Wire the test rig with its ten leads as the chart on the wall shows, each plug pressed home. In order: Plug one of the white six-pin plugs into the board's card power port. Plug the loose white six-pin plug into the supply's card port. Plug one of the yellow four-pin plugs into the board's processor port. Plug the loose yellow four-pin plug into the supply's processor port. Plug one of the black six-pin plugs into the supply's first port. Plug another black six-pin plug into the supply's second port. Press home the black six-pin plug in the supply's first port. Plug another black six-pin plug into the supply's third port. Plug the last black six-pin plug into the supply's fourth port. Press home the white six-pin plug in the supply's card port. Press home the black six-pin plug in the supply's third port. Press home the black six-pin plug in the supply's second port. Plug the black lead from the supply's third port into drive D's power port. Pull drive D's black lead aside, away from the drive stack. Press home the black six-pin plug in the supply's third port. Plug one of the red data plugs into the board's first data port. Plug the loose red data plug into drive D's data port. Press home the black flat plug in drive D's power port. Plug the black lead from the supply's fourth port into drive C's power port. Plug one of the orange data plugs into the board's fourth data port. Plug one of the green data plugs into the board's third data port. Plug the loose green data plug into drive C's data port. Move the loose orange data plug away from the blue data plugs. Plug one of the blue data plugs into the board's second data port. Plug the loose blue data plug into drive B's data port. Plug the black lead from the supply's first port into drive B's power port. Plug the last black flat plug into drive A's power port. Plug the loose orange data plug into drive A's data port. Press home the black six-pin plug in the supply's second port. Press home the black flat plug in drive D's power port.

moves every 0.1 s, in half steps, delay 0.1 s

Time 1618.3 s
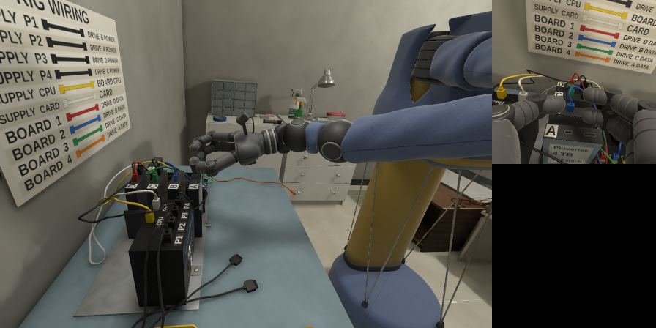C524 R468553379404526495492487599022t500477658i515521660m485521660e628493306

R504496501
hold
hold
R526504492500498486500
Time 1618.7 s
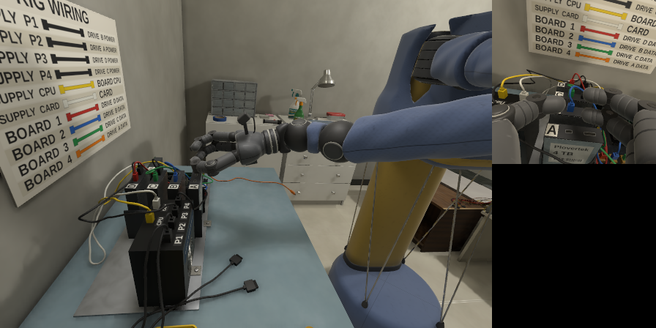C524 R468552378404526495492487599022t500477658i515521660m485521660e628493306

R550508479500496472500
R561506474500494466500e503360503
R560508472500492466500e487356513
R557510472502492465500
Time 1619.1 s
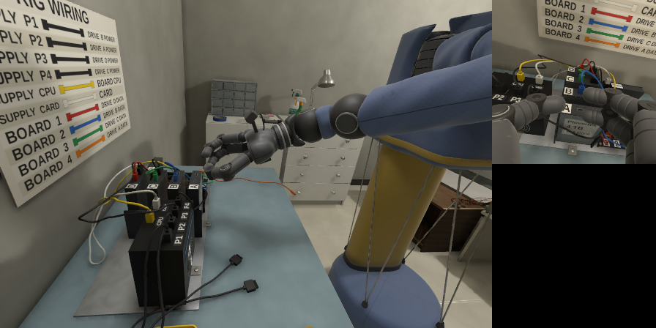C524 R478555374410543493486488598022t500477658i515521660m485521660e630476305

R554512472502494465500
R556512471502494462500
R558510471503492463500e471384536
R558508471503492463500
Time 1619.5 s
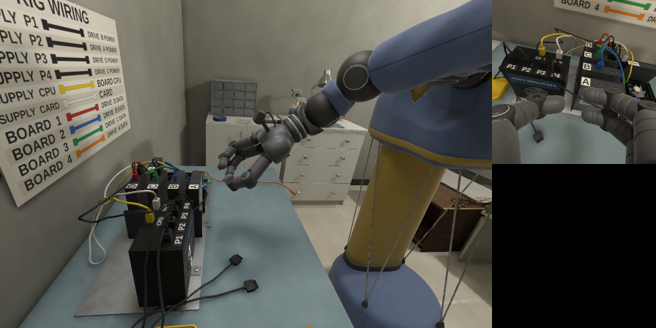C524 R490559368424564490479491597022t500477658i515521660m485521660e629450310

R557508472503492463500
R555510474505492465500
R551512475506492466500
R534506483503496477500
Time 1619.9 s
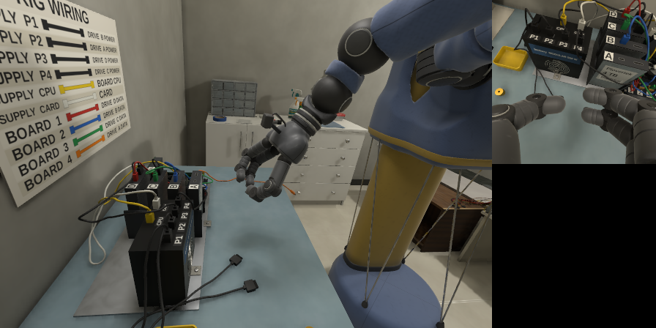C524 R502562361442581488472494596022t500477658i515521660m485521660e626432316

hold
hold
hold
hold
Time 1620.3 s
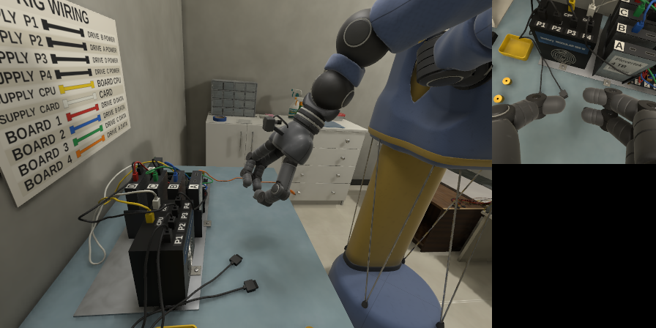C524 R505563360448585489471495596022t500477658i515521660m485521660e625428318

hold
hold
R499498501
hold
hold
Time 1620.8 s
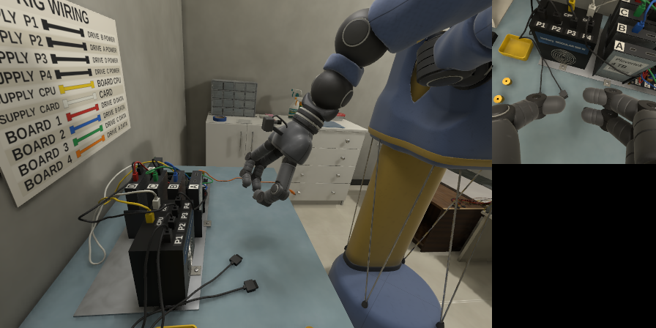C524 R505563360448585489471495596022t500477658i515521660m485521660e625427318

R503496503
hold
R507512490502498493500t500493500i500508500m500507500e484500504
R514544472505496479500
R522566459507494470500
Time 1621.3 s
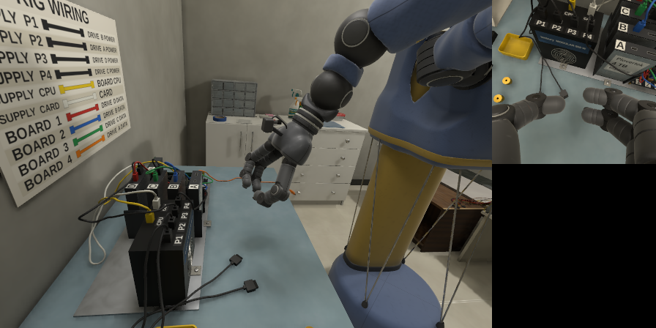C524 R505564359450586489470495595024t500476658i515522660m485523660e624427319

R522572454507494468500
R523572452507494468500e441526505
R523570455509492466500
R523570455509492466500
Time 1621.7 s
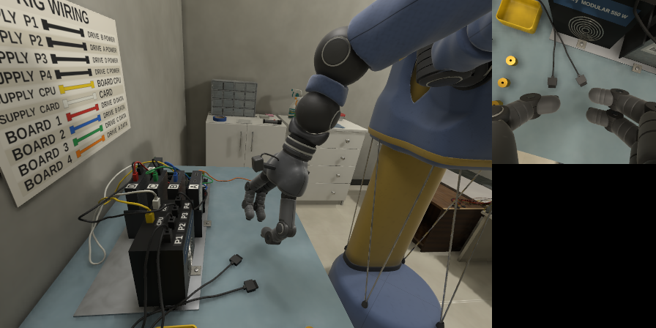C524 R510581349471595493466497594036t500470658i515529660m485528660e614431319

R522570454507494468500
R517554463506496475500
R510524485
R506500497499498496500
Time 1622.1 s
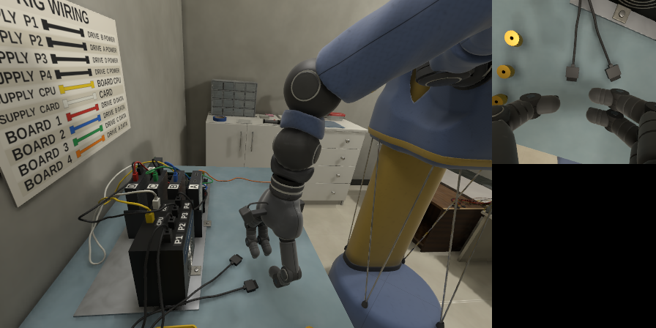C524 R515596339494600499461499592036t500470658i515529660m485528660e603439320

hold
hold
R503528509t500501500i500499500m500499500e480526500
R504556510e472546497
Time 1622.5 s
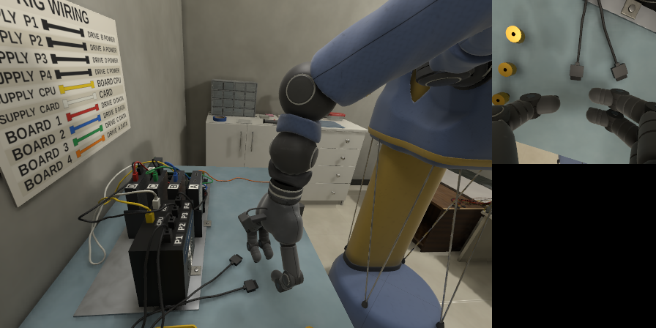C524 R516596339495600498460500592036t500470658i515529660m485528660e602440320

R493548504
R480518494499500501500
R473502490
R469496488
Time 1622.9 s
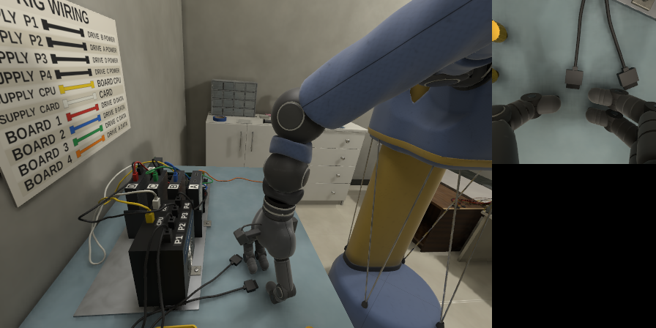C524 R513606339496600498460500592034t500471658i515528660m485527660e598446320

R466496485
R468498487
R473500490
R483500494
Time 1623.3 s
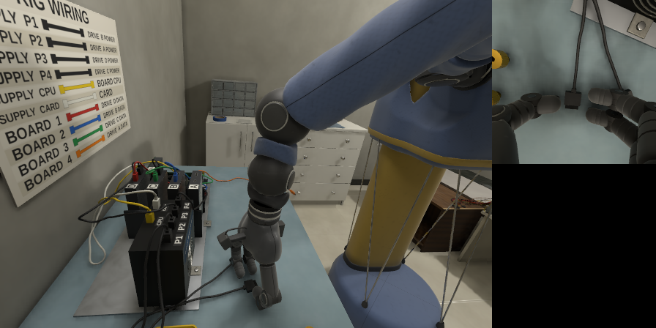C524 R506606336495600498460500592034t500471658i515528660m485527660e593448321

R494500497
R500498500
hold
Rm500501501
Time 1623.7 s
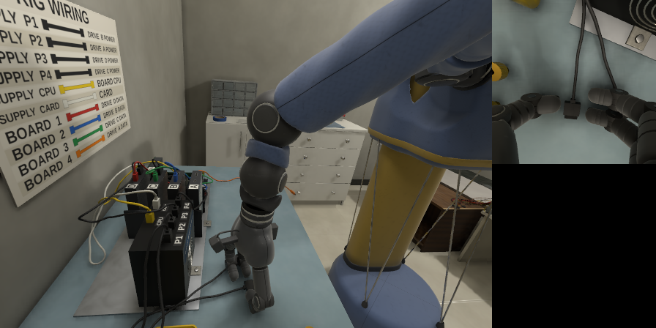C524 R504606335495600498460500592034t500471658i515528660m485527660e592449322

hold
R501494501
R501492501
hold
hold
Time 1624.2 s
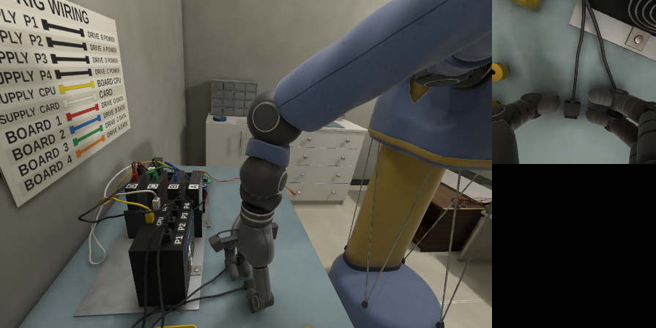C524 R504606335495600498460500592034t500471658i515528660m485528660e592449322

R501498501
R501500501
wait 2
Rt500504500i500496500m500496500
Rt500505500i500495500m500495500
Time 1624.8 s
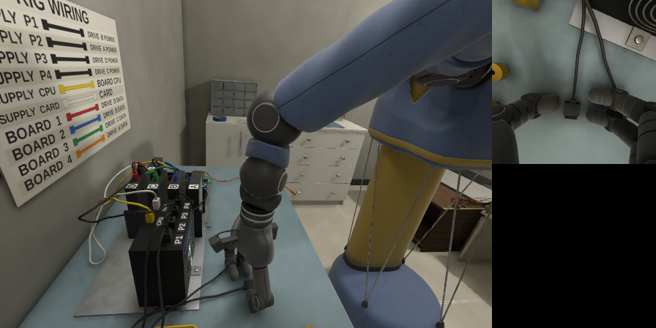C524 R504606335495600498460500592034t500471658i515528660m485528660e592449322

Ri500495500m500495500
R503498503t500503500i500495500m500495500
Rt500502500i500495500m500495500
R501498501t500502500i500495500m500495500
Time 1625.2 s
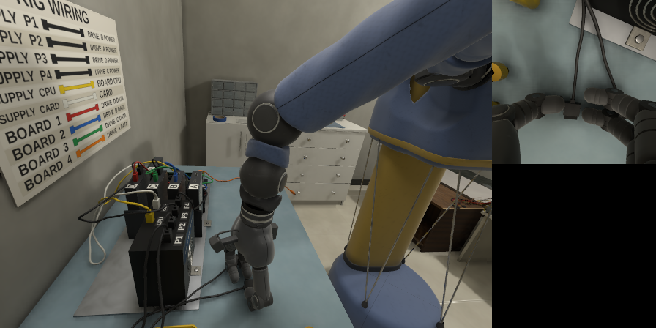C524 R504606335495600498460500592023t500476658i515521660m485521660e592449322

Rt500503500i500495500m500495500
Rt500504500i500495500m500499500
Rt500499500i500495500m500501500
Ri500495500
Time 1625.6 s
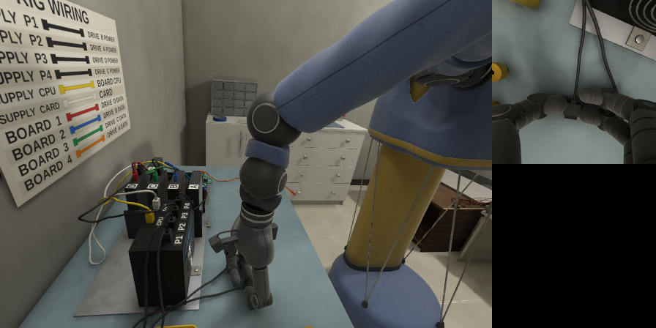C524 R504606335495600498460500592016t500479659i515515660m485518660e592449322

Ri500495500
Ri500495500
Ri500495500
Rt500504499i500499499m500499500
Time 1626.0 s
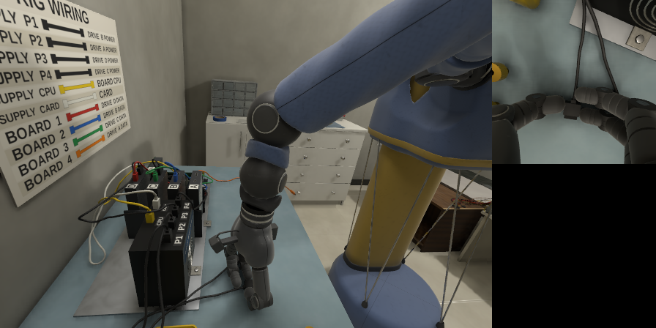C524 R504607335495600498460500592015t500477659i515510660m485519659e592450322

Rt500506498i500499498m500497499
Rt500508497i500497497m500495498
Rm500495499
hold
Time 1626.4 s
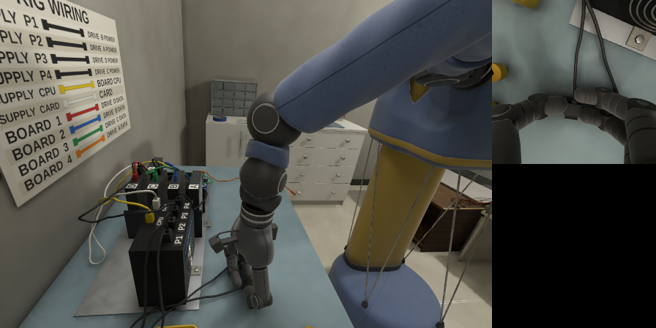C524 R504607335495600498460500592012t500480658i515509659m485518659e592450322

Rt500506498
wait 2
Ri500496498m500495498
R503496503
R503490503
R506484503e496492504
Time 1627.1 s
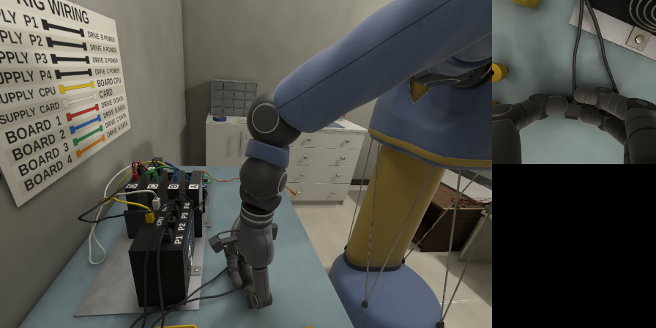C524 R504606335495600498460500592011t500480658i515509659m485518660e592449322

R525484506500504500500
R548488509500510500500
R559492509500512500500
R562494509500512500500
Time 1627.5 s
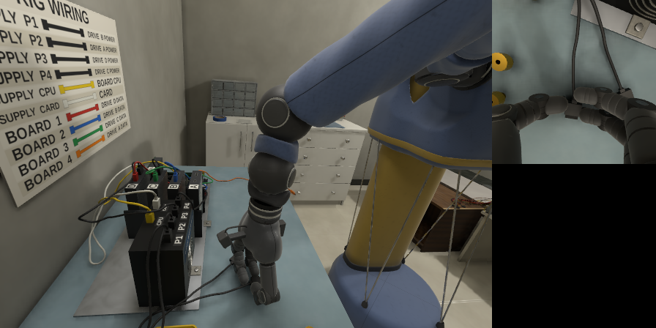C524 R509604336495600498463500593011t500480659i515509659m485518660e596446321

R561496511500510500500
R559496509500510500500e528490492
R559496509501512499500e527488493
R561496511501512499500e531490492
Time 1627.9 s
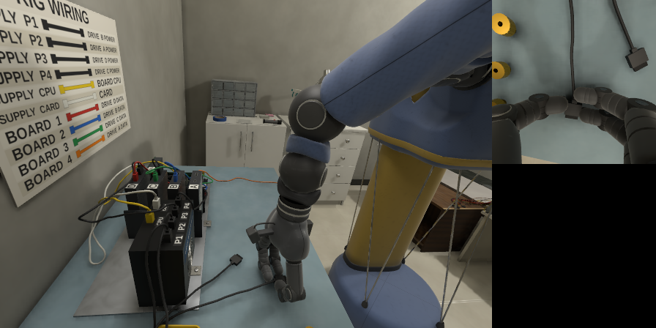C524 R522604337495600498471501596011t500480659i515509659m485518660e604442319

R561496511500510500500e531494492
R561494511500510500500e534492492
R561494511501512499500e533492493
R556496509501510499500e530494493
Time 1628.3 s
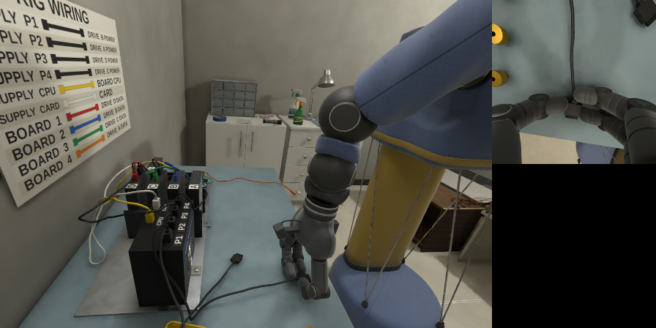C524 R534603339495600498479500598011t500480659i515509659m485518660e613438317

R537496506500506500500
hold
hold
hold
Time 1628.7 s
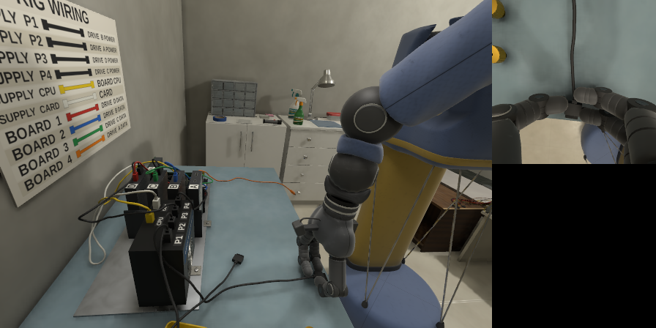C524 R542603340494600499485500599011t500480659i515509659m485518660e618436316

hold
hold
hold
R523498503
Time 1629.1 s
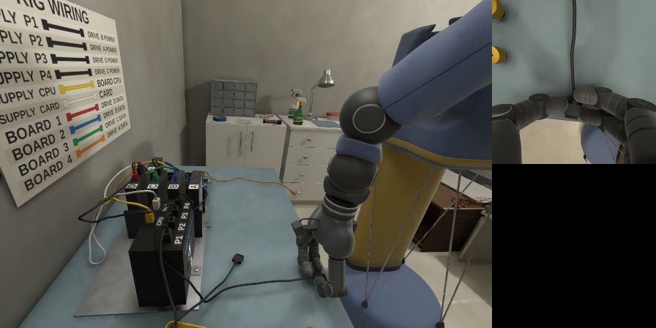C524 R542603340495600499485500599011t500480659i515509659m485518660e618436316

R542498503
R552496505
R552496505
R549500505e524500496
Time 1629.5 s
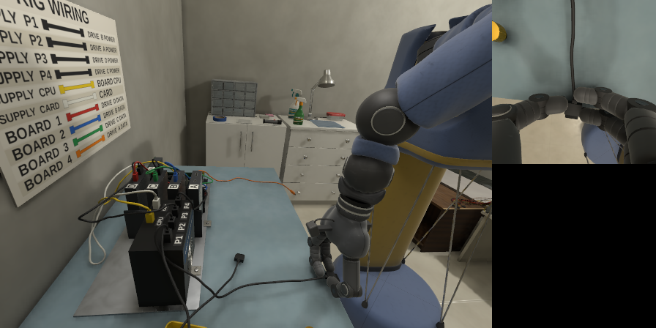C524 R551603341495600499485500599011t500480659i515509659m485518660e623436315

R544502505
R532506505
R524508505
R513506504
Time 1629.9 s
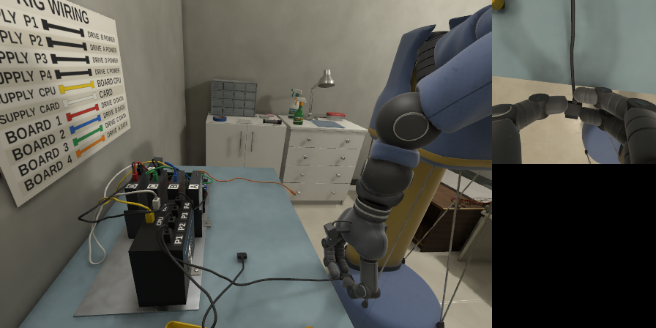C524 R559605341494600499484500599011t500480659i515509659m485518660e630435314

hold
hold
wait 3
R501496501
Rt500502498i500502499m500498499
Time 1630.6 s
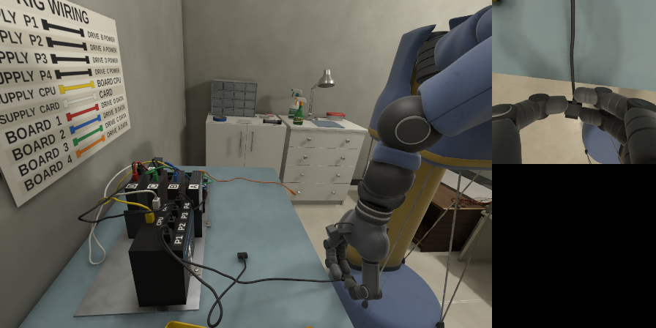C524 R559605341495600499485500599011t500480659i515509659m485518660e630436314

Rt500495501i500512501m500505500
Rt500491502i500517501m500508500
Rt500492500i500515500m500508500
Ri500508500
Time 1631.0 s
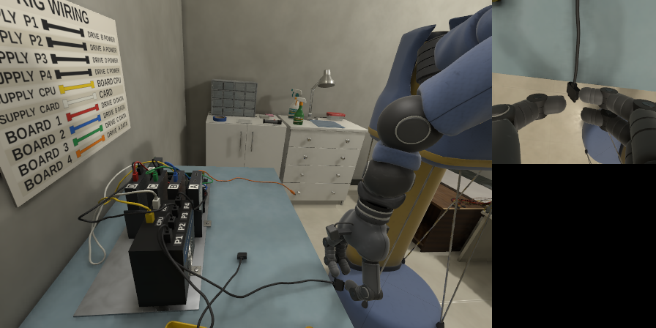C524 R559605341495600499485500599022t500476659i515519660m485522660e630436314

hold
hold
hold
hold
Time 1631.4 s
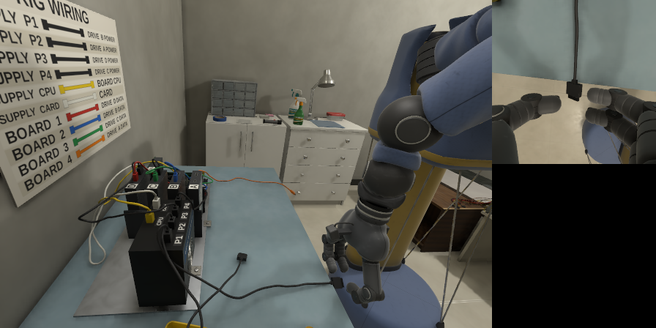C524 R559605341495600499485500599033t500471658i515526660m485527660e630436314

hold
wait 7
R496494501496494510500
R489490500491490520500
R486492497491490520500
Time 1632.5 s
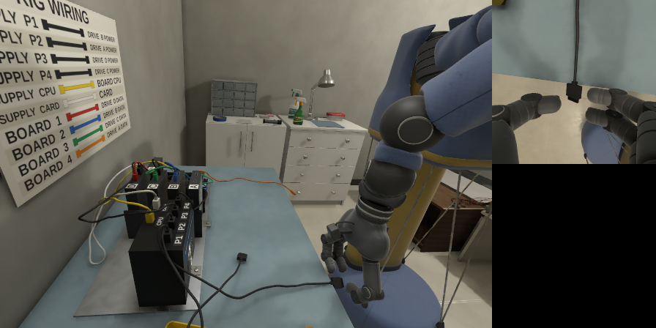C524 R558605341490599497482501598033t500471658i515527660m485527660e632437314

R483498497493494515500
R482502498496496510500
R486504500497498506500
R492502500
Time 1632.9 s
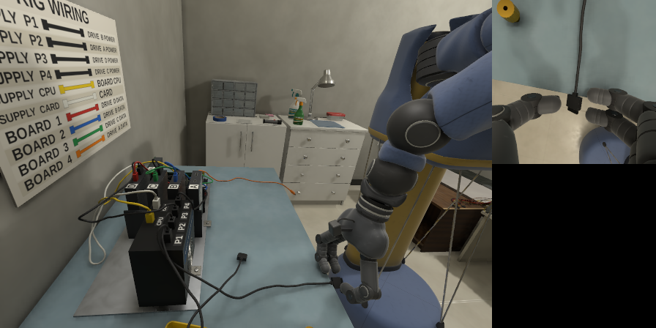C524 R554605340481598492477503597033t500471658i515527660m485527660e636440312

hold
hold
hold
R501498501
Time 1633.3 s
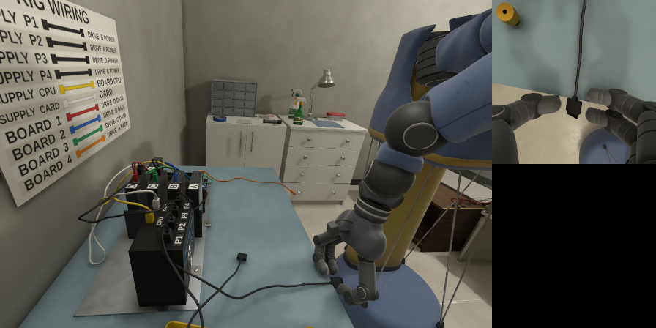C524 R553606340480598492477504597033t500471658i515527660m485527660e636441311

R501502501
R500504503
hold
R501498501
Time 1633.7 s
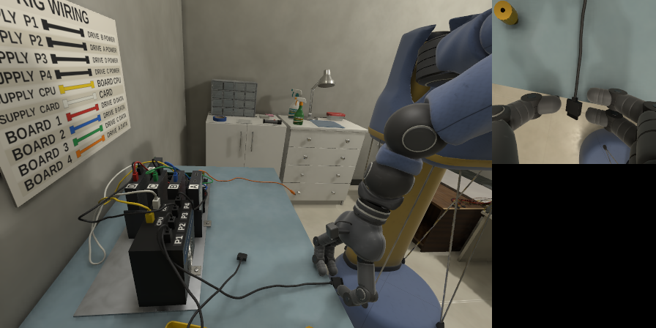C524 R553607340480598492477504597033t500471658i515527660m485527660e636442311

Re492502500
hold
hold
Rt500506500i500496500m500496500
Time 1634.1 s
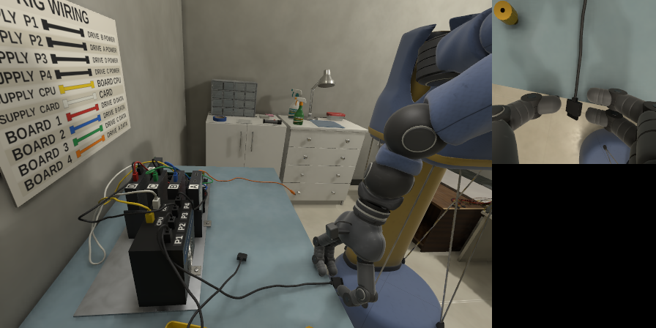C524 R553607340480598492477504597033t500471658i515527660m485527660e635441311

Ri500495500m500495500
Rt500505500i500495500m500495500
Rt500503500i500495500m500495500
Ri500495500m500495500
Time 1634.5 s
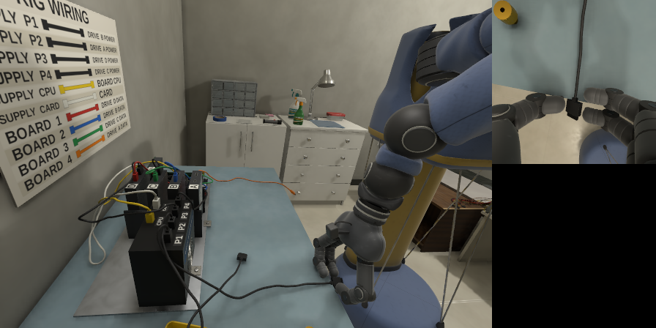C524 R553607340480598492477504597022t500477658i515522660m485522660e635441311

Rt500502500i500495500m500495500
Rt500503500i500495500m500495500
Rt500504500i500495500m500495500
Rt500504500i500495500m500495500
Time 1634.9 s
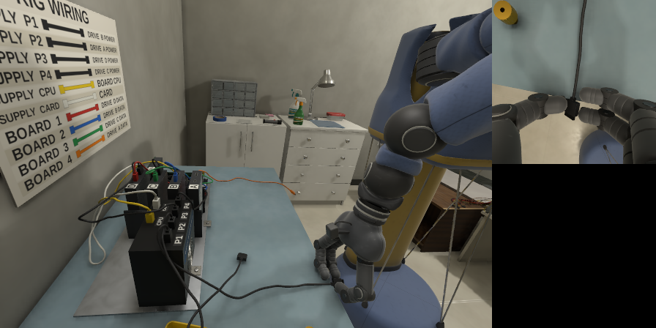C524 R553607340480598492477504597014t500480659i515516660m485517660e635441311

Rt500504500i500495500m500495500
Rt500504500i500495500m500495500
Rt500504500i500495500m500495500
Rt500500499i500499500m500498500
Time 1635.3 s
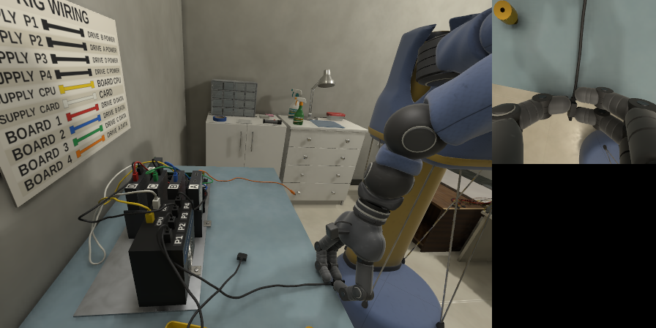C524 R553607340480598492477504597004t500484659i515510660m485511660e635441311

Rt500502498i500498499m500498499
Rt500505497i500497498m500496498
Rt500507497i500495497m500495497
Ri500496498
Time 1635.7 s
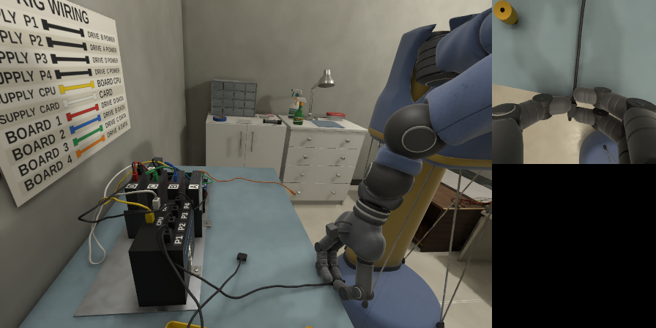C524 R553607340480598492477504597001t500485658i515508660m485510660e635441311

hold
Ri500496498
hold
hold
Rm500495498
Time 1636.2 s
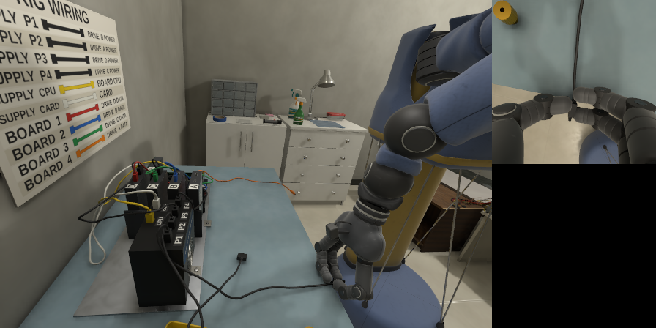C524 R553607340480598492477504597000t500486658i515508660m485510660e635441311

hold
hold
hold
hold
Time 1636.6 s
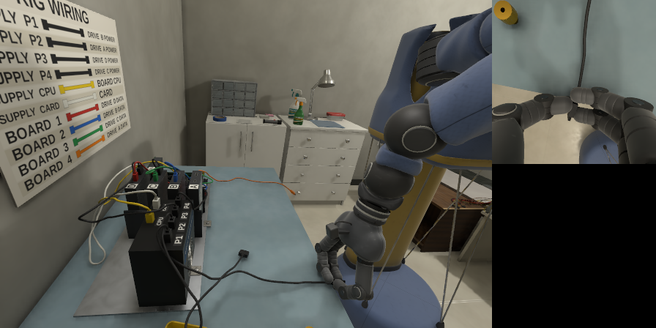C524 R553607340480598492477504597000t500486658i515504658m485510660e635441311

hold
hold
hold
hold
R503490503
